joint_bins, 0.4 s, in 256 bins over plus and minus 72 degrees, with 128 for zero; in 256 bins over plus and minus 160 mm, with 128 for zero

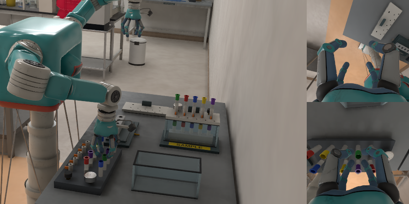R joints 65 86 -78 128 -96 71 17, 344 -353 910, 0 -1 -100, -76 -64 0, 29, tips 0 -21 123, 21 0 123, 0 21 123, -21 0 123. L joints 68 106 -40 115 -62 106 12, 317 440 1168, -1 0 -100, 92 -39 -1, 71, tips 0 42 123, 42 0 123, 0 -42 123, -42 0 123. Torso joints 462. Base. Camera 550 -1518 1555, -5 93 -36, 99 8 8

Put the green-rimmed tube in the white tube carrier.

125 126 126 127 124 125 129 59 128 128 128 128 128 128 128 128 128 128 128 128 128 128 128 128 128 128 128 143 128 128 128 128 128 128 128 128 128 128 128 128 128 128 128 128
